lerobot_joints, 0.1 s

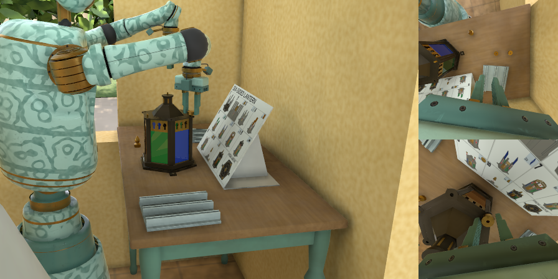R joints 112 11 -103 87 133 -97 65, 487 -4 986, 0 0 -100, 62 -78 0, 33. L joints 109 52 -79 90 151 -140 -120, 516 318 1101, -1 0 -100, 56 83 0, 17. Torso joints 293. Base. Camera -42 -1388 1336, 38 88 -29, 92 -39 2
{"right_j1.pos": 112.1, "right_j2.pos": 10.5, "right_j3.pos": -102.8, "right_j4.pos": 87.4, "right_j5.pos": 132.8, "right_j6.pos": -96.5, "right_j7.pos": 64.9, "right_grip.pos": 30, "left_j1.pos": 109.0, "left_j2.pos": 51.7, "left_j3.pos": -79.1, "left_j4.pos": 89.7, "left_j5.pos": 150.6, "left_j6.pos": -140.2, "left_j7.pos": -120.5, "left_grip.pos": 15, "t1.pos": 293.2, "forward.pos": 0.0, "left.pos": 0.0, "turn_left.pos": 0.0}

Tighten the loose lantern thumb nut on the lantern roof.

{"right_j1.pos": 107.5, "right_j2.pos": 11.2, "right_j3.pos": -96.8, "right_j4.pos": 87.2, "right_j5.pos": 130.8, "right_j6.pos": -103.0, "right_j7.pos": 38.7, "right_grip.pos": 30, "left_j1.pos": 109.0, "left_j2.pos": 51.7, "left_j3.pos": -79.1, "left_j4.pos": 89.7, "left_j5.pos": 150.6, "left_j6.pos": -140.2, "left_j7.pos": -120.5, "left_grip.pos": 15, "t1.pos": 293.2, "forward.pos": 0.0, "left.pos": 0.0, "turn_left.pos": 0.0}
